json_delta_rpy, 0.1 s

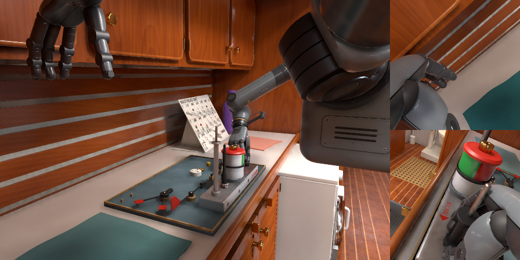R 390 -350 67, -30 5 -95, 3 100 4, 21, tips 15 28 123, 25 65 123, 6 67 124, -13 40 61. L 427 334 398, 1 0 -100, -100 0 -1, 96, tips 17 13 122, 29 -106 123, 6 -107 125, -18 -107 121. Base. Camera 48 630 390, 49 -85 -20, -87 -50 -1

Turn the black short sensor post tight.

{"right": {"position": {"x": 0.5, "y": 0.9, "z": -0.7}, "rotation": {"roll": -0.2, "pitch": 0.2, "yaw": 12.9}, "grip": 0.23}}
